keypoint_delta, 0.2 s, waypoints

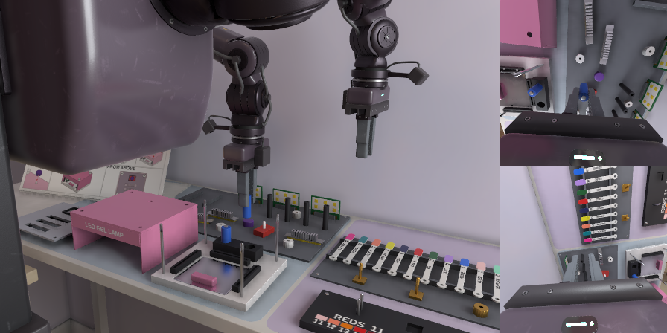R 222 186 800, 0 100 0, -55 0 -84, 18. L -4 298 830, 0 100 0, 48 0 88, 17. Base. Camera 375, 0 27 96, 100 -1 0

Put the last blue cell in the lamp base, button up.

R500500500 L502498444492499484509499514 B500500500
